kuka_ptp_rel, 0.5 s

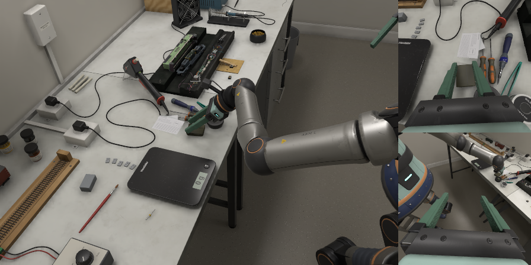R joints 47 37 -26 113 -71 88 -37, 364 -63 264, -16 84 -52, 98 18 -1, 80. L joints 47 40 -52 74 10 -80 -96, 594 452 28, 42 61 -67, 82 -57 -1, 36. Torso joints 286. Camera -225 730 796, 69 -26 -68, -41 -91 -7

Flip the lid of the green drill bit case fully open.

L: PTP_REL {A1 -0.03, A2 -0.10, A3 -0.03, A4 -0.20, A5 0.00, A6 0.07, A7 -0.05}
L: GRIP(51.2)
